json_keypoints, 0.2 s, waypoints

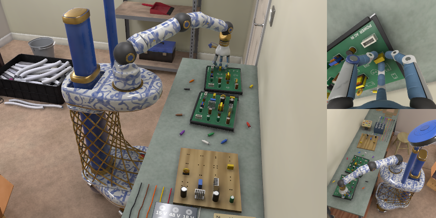R 512 446 42, -2 -1 -100, 83 55 -2, 20, tips 0 -18 146, 16 9 146, -16 9 146. Base. Camera 517 -1204 940, -17 78 -61, 98 22 0
{"arm": {"points": [514.6, 446.7, 162.2, 495.7, 434.6, 42.7, 529.3, 457.0, 41.9], "thumb": [0.0, -18.1, 146.4], "index": [15.8, 9.1, 146.4], "middle": [-15.9, 9.0, 146.2]}, "base": [0.0, 0.0, 0.000]}

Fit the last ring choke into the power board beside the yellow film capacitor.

{"arm": {"points": [514.1, 446.7, 175.0, 495.0, 434.6, 55.4, 528.9, 457.1, 54.6], "thumb": [0.0, -18.3, 146.4], "index": [15.3, 8.8, 146.2], "middle": [-16.0, 9.2, 146.1]}}
